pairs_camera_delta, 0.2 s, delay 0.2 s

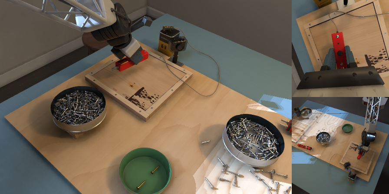R -40 -143 867, 35 37 86, 66 56 -50, 28. Camera 601, 6 -71 -70

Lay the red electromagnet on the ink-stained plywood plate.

position x=-1 y=+14 z=+14 grip=-28
